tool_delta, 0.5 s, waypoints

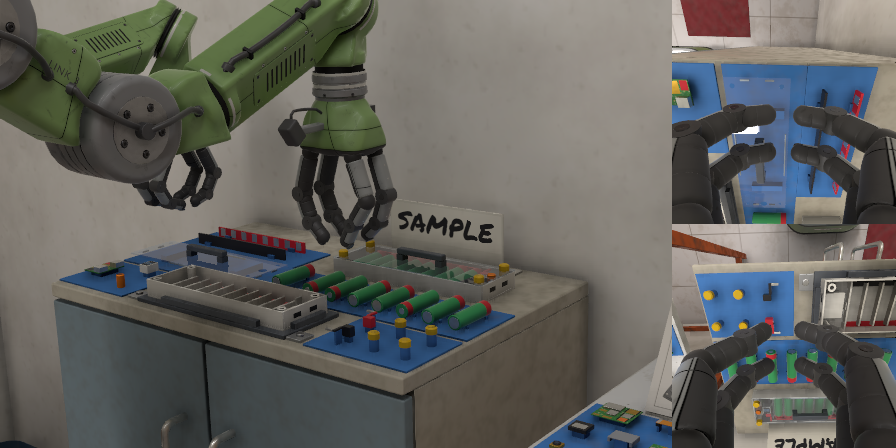R -1 308 1192, 0 100 0, -76 0 65, 19, tips 18 -17 146, 18 17 147, -18 17 147, -18 -17 147. L -241 360 1558, 0 100 1, 65 0 76, 13, tips 18 14 130, 18 -14 131, -18 -14 131, -18 14 131. Base. Camera 427, -1 24 97, 100 4 0

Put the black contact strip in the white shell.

R496502502500500500500t500500501i500500500m500500500r500500500 L501504502501500500499t500500501i500500500m500500500r500500500 B549444502
